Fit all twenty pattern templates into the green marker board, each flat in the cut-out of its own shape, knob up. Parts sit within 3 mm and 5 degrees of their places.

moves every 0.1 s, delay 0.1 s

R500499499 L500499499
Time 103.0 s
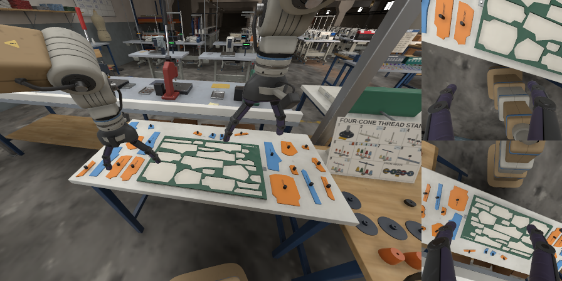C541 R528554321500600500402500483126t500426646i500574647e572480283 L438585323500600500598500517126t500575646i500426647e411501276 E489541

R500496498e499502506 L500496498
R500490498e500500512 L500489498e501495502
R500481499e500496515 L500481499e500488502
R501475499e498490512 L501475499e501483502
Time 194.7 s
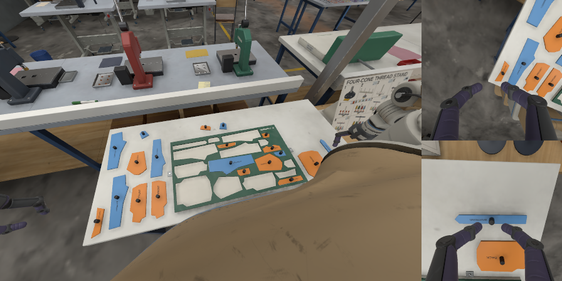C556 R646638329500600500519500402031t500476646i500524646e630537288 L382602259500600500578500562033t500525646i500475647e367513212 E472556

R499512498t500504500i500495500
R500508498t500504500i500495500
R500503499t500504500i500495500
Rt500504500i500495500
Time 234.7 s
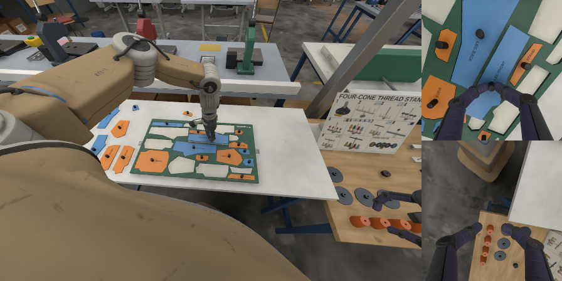C556 R615603257499600500493500600034t500474646i500525646e631515210 L498640350499600500458500591007t500512646i500487646e454542337 E528556

L498503499
L499503499
L499503499
L499502499
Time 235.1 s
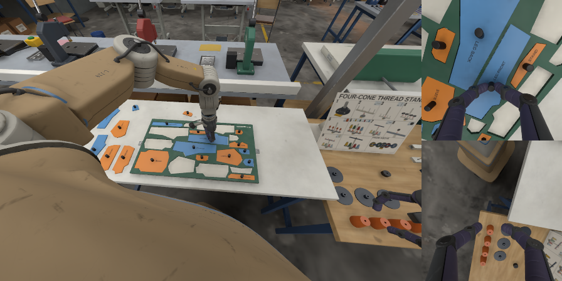C556 R615603257499600500493500600034t500474646i500525646e631515210 L498641350500600500458500591007t500512645i500487646e453543337 E528556

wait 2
Lt500495498i500508497
L499499500t500499500i500501500
L499497500t500502500i500498500
L498495499t500504500i500496500
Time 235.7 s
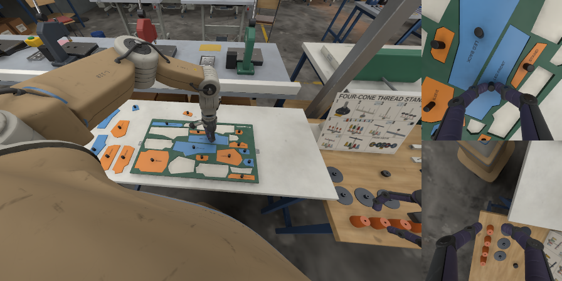C556 R615603257499600500493500600034t500474646i500525646e631515210 L498641350500600500458500591010t500513646i500486647e453543337 E528556

L498487499t500511500i500490500
L497480499t500513500i500488500
L488474501t500509500i500492500
L476475503
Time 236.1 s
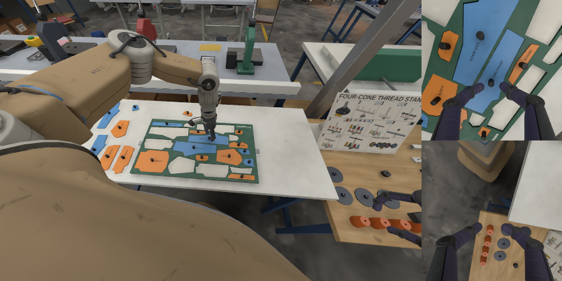C556 R614603257499600500493500600034t500474646i500525646e631515210 L496634350500600500458500591033t500525646i500476647e450539338 E528556

L457483506
L441493508
L432498510
L434499509e449494494
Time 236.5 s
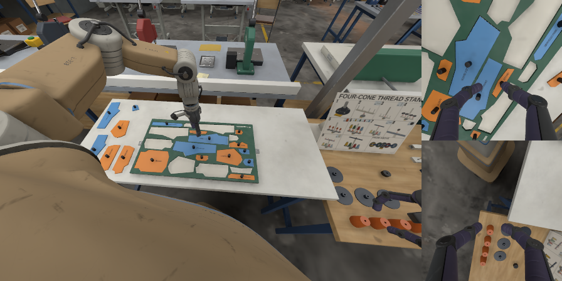C556 R615603257499600500493500600034t500474646i500525646e631515210 L475630354501600500458500591034t500526646i500475647e429536338 E528556

L435499509
L434499509
L435499510
L435499509500500501500
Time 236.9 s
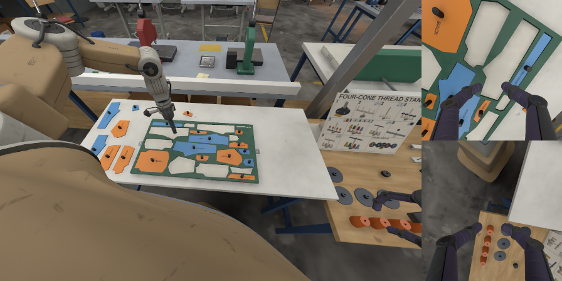C556 R615603257499600500493500600034t500474646i500525646e631515210 L447630359501600500458500591034t500526646i500475647e408534332 E528556

L435499509
L434499510
L435498510
L436498509
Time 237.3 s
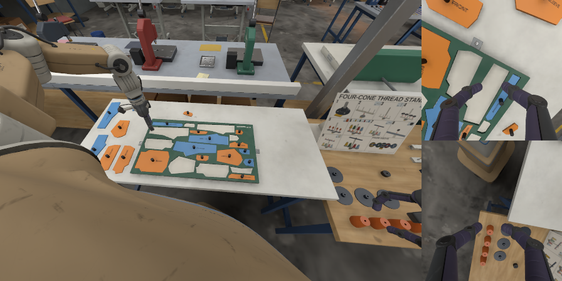C556 R615603257499600500493500600034t500474646i500525646e631515210 L420630364501600500458501591034t500526646i500475647e394535324 E528556

L436499509
L435499509
L437498509
L440499509
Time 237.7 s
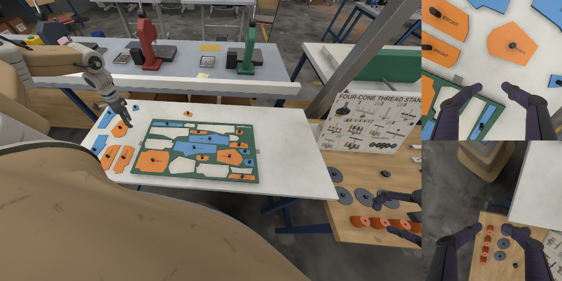C556 R615603258500600500493500600034t500474646i500525646e632515210 L393630368501600499458501591034t500526646i500475646e389536320 E528556

L452505507
L467510505
L483513503
L495512500
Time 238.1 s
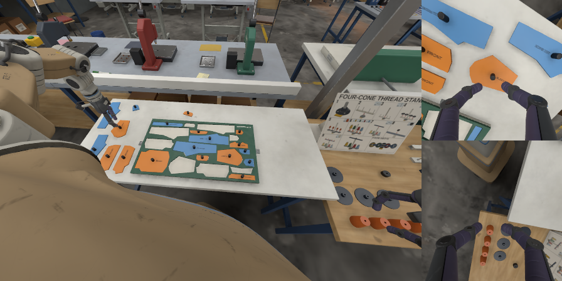C556 R615603257500600500493500600034t500474646i500525646e632515210 L377635370500600499458501591034t500526646i500475646e394540323 E528556

L500508499
hold
hold
L501498498
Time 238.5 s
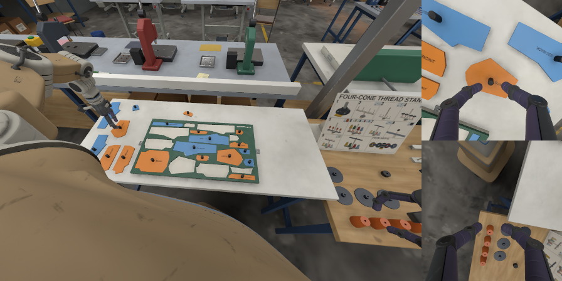C556 R615603257500600500493500600034t500474646i500525646e632515210 L377637371500600500458500591034t500526646i500475646e395542324 E528556

hold
hold
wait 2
L502498498
hold
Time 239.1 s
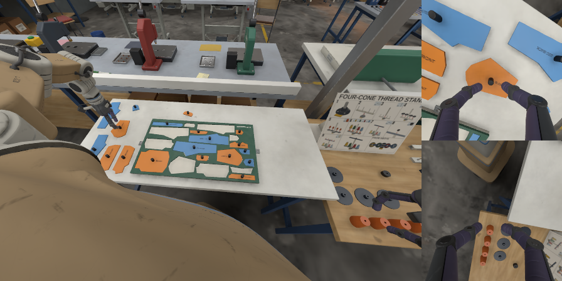C556 R615603257500600500493500600034t500474646i500525646e632515210 L377637371500600500458500591034t500526646i500475646e394541324 E528556

L502497498
hold
L501498498
hold
L501501498t500496500i500505500
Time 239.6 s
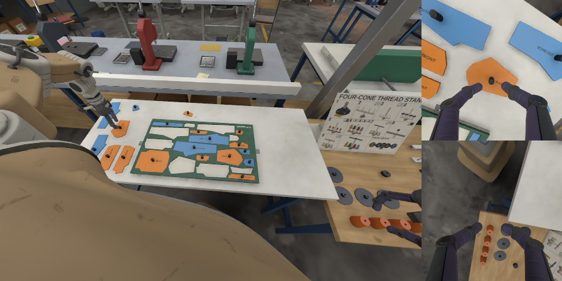C556 R615603257500600500493500600034t500474646i500525646e632515210 L378637370500600500458500591034t500526646i500475646e394541323 E528556

L501507498
L501511498t500496500
L501512499t500496500i500505500
L501509499t500496500i500505500
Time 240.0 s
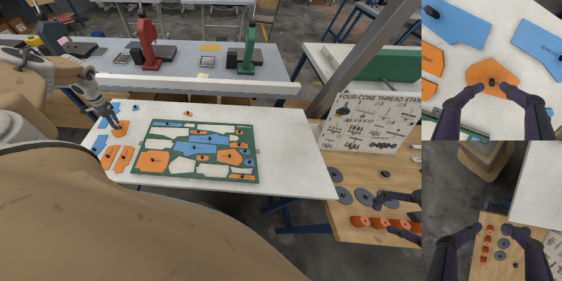C556 R615603258500600500493500600034t500474646i500525646e632515210 L378641370500600500458500591025t500522646i500480646e396544324 E528556

L501505498t500496500i500505500
L500502498501500500500t500496500i500505500
Lt500496500i500505500
Lt500496500i500505500
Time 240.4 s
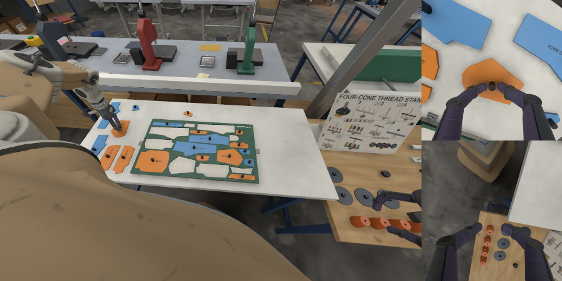C556 R615603257500600500493500600034t500474646i500525646e632515210 L378643370500600500458500591015t500517646i500485646e396545324 E528556

Lt500496500i500505500
Lt500500501i500501500
Lt500496498i500506497
Lt500493497i500512495
Lt500490495i500516492
Li500515493
L501494499t500490496i500515493
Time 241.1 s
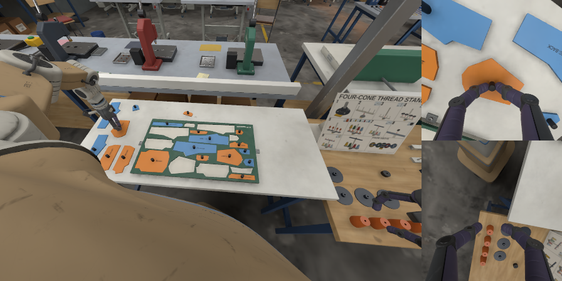C556 R615603258500600500493500600034t500474646i500525646e632515210 L378644370500600500458500591008t500513645i500489646e396545324 E528556

L501485499i500515494
L502474498500501500500
L505466495499503500500
L517469487499508500500
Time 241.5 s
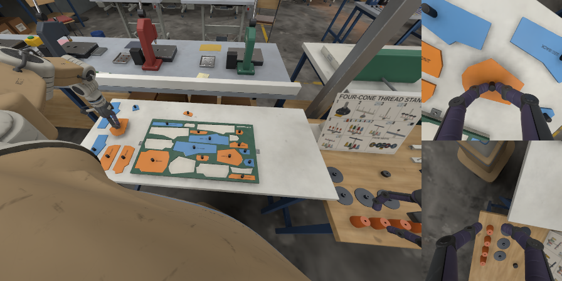C556 R615603257500600500493500600034t500474646i500525646e632515210 L379635370500600500460500591008t500513645i500489646e392539322 E528556

L536481476499517500500
L550491468500525500500
L557496465500528499500
L560498463499529499500
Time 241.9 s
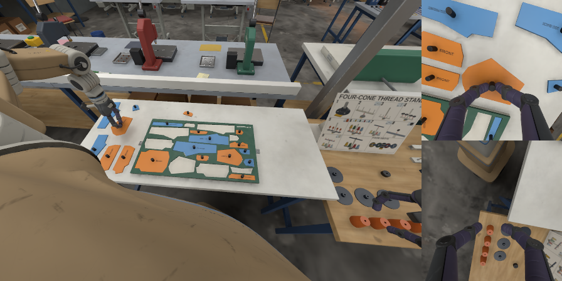C556 R615603258500600500493500600034t500474646i500525646e632515210 L394630361499600501484499599007t500513645i500489646e382536313 E528556

L560499462499530499500
L559499462499530499500
L560499462499530499500
L560499461499530499500
